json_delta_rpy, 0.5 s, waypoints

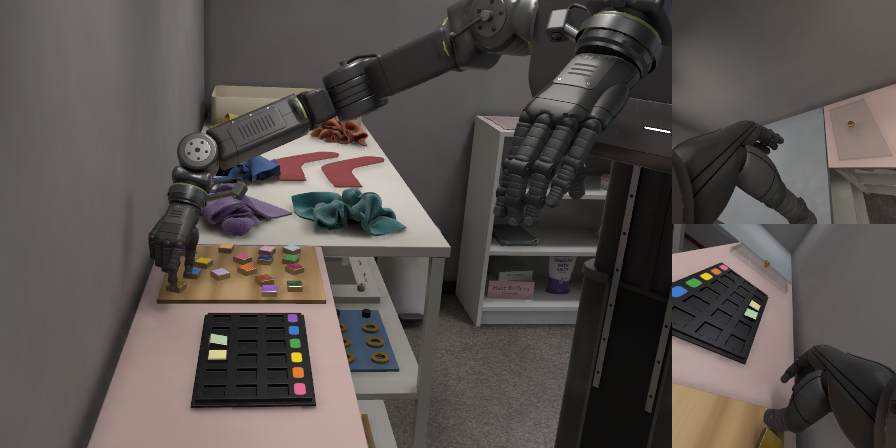R 433 -530 51, 0 0 -100, 83 56 1, 24, tips 12 14 104, 13 64 105, 5 36 62, -9 34 55, -18 33 50. L 465 121 360, 0 0 -100, -100 0 0, 81, tips 13 10 103, 18 -89 104, 3 -90 105, -11 -90 102, -24 -88 86. Base. Camera 967 425 519, -64 -70 -32, -75 66 5

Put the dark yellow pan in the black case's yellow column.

{"right": {"position": {"x": -13.5, "y": -44.7, "z": -14.1}, "rotation": {"roll": 0.0, "pitch": 0.4, "yaw": -5.2}, "thumb": {"thumb_x": 0.1, "thumb_y": -0.1, "thumb_z": 0.0}, "middle": {"middle_x": 0.0, "middle_y": 0.1, "middle_z": -0.5}, "ring": {"ring_x": -0.1, "ring_y": 0.1, "ring_z": -0.5}, "little": {"little_x": 0.4, "little_y": 0.1, "little_z": -0.4}}, "left": {"position": {"x": 0.1, "y": 0.1, "z": 0.0}}, "base": {"forward": -0.2, "left": 0.0, "turn_left": 0.0}}
